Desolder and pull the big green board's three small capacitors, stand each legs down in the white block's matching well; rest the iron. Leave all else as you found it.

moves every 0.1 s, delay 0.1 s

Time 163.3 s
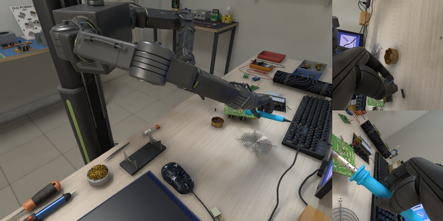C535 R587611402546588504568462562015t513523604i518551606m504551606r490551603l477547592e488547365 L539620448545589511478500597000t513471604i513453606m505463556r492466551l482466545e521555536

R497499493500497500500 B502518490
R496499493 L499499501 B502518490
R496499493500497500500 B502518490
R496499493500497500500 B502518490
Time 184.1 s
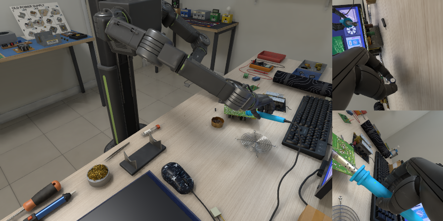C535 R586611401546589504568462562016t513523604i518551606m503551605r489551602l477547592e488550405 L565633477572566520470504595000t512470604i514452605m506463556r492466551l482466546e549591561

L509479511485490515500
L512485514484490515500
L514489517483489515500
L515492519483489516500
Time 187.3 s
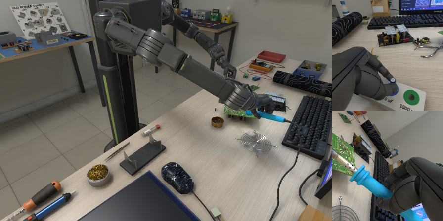C535 R586611401546589504568462562016t513523604i518551606m503551605r489551602l477547592e488550405 L587629504487580441404505528000t513470604i513452605m506463557r492466551l482466546e537581603

L501503502
L500503501
L499503501
hold
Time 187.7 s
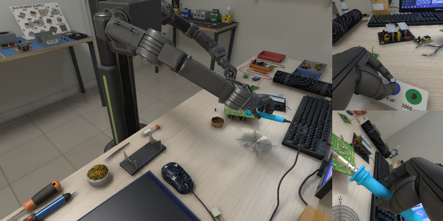C535 R586611401546589504568462562016t513523604i518551606m503551605r489551602l477547592e488550405 L587630504486580442404503528000t513470604i513452605m506463557r492466551l482466546e537581603

hold
hold
hold
hold
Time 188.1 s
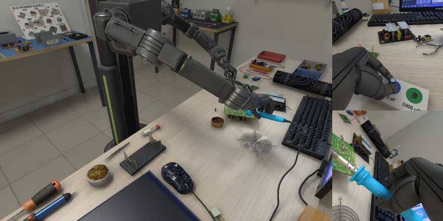C535 R586611401546589504568462562016t513523604i518551606m503551605r489551602l477547592e488550405 L587630505486580442404503528000t513470604i513452605m506463557r492466551l482466546e537581603

L499500499
L499501500
L499502500
L498503500
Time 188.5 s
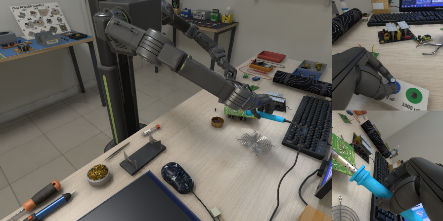C535 R586611401546589504568462562016t513523604i518551606m503551605r489551602l477547592e488550405 L587630504486580442404503528000t513470604i513452605m506463557r492466551l482466546e537581603

L498504500
L499504500
L499504500
hold
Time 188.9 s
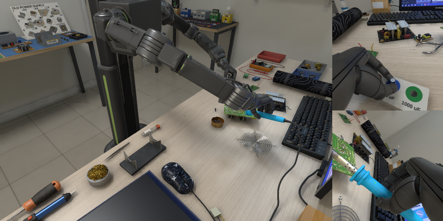C535 R586611401546589504568462562016t513523604i518551606m503551605r489551602l477547592e488550405 L587632504486580442404503528000t513470604i513452605m506463557r492466551l482466546e537582602

hold
hold
Lt500499500i501502499
Lt499500500i500501500
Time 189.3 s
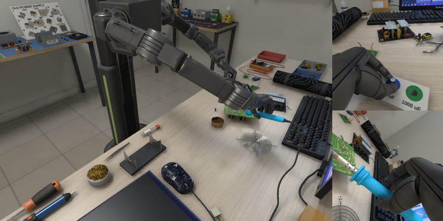C535 R586611401546589504568462562016t513523604i518551606m503551605r489551602l477547592e488550405 L587632504486580442404503528000t513470604i513452605m506463557r492466551l482466546e537582602

Lt500501500i500499500
Lt500502500i500498500
Lt500503500i500498500
Lt499504500i499497500
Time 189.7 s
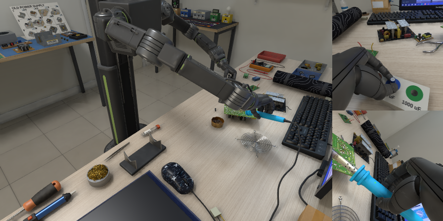C535 R586611401546589504568462562016t513523604i518551606m503551605r489551602l477547592e488550405 L587632504486580442404503528001t514470604i513449606m506463557r492466551l482466546e537582602

Lt499510501i499493500m500500502r500500502l500500501
Lt498511501i499492500m500501503r500501502
Lt498511501i499492500r500501503
Lt498510500m500500503l500500501
